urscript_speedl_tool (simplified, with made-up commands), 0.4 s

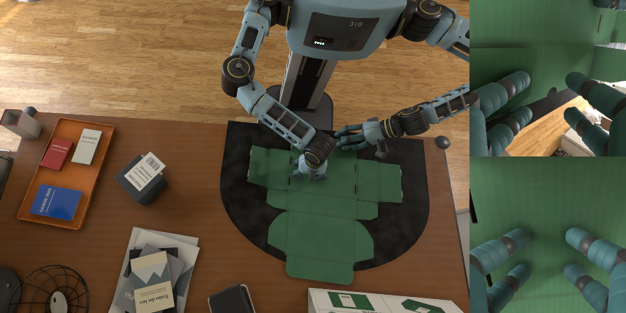R 234 957 287, 9 100 -2, 99 -9 -14, 30, tips 19 -22 131, 19 23 131, -19 23 131, -19 -23 131. L 354 938 396, -75 67 0, -67 -75 0, 30, tips 19 23 131, 19 -23 131, -19 -23 131, -19 23 131. Base. Camera 980, -2 94 34, 100 2 0

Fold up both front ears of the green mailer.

right: speedl(in_tool([-0.002, 0.000, -0.111, 0.00, 0.00, 0.00]), a=5)
right: rq_move(189)
right: set_thumb([0.000, 0.000, 0.000])
right: set_index([0.000, 0.000, 0.000])
right: set_middle([0.000, 0.000, 0.000])
right: set_ring([0.000, 0.000, 0.000])
left: speedl(in_tool([0.008, 0.048, -0.100, 0.27, 0.00, 0.00]), a=5)
left: rq_move(185)
left: set_thumb([0.000, 0.000, 0.000])
left: set_index([0.000, 0.000, 0.000])
left: set_middle([0.000, 0.000, 0.000])
left: set_ring([0.000, 0.000, 0.000])
set_base([0.000, 0.000, 0.002])
